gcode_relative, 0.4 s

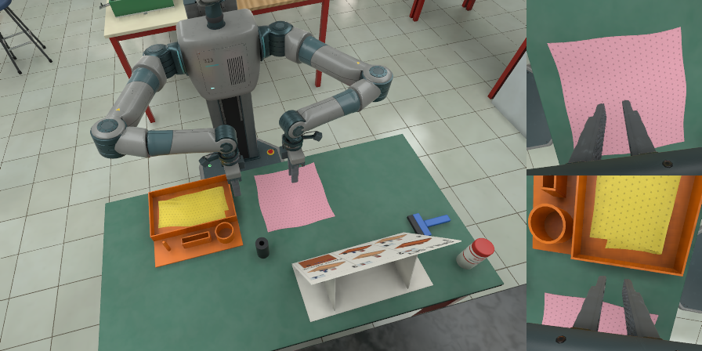R 557 -62 91, 8 -1 -100, -100 0 -8, 26. L 556 158 91, 8 0 -100, 100 0 8, 26. Base. Camera 1221 -53 1096, -57 8 -82, 23 97 -6

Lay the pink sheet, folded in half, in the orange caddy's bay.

T1 G91 G1 X18.1 Y70.7 Z-5.9 A-0.1 B3.7 C-0.1 S26.3
T2 G91 G1 X18.1 Y69.5 Z-6.7 A-0.2 B3.6 C0.0 S26.5
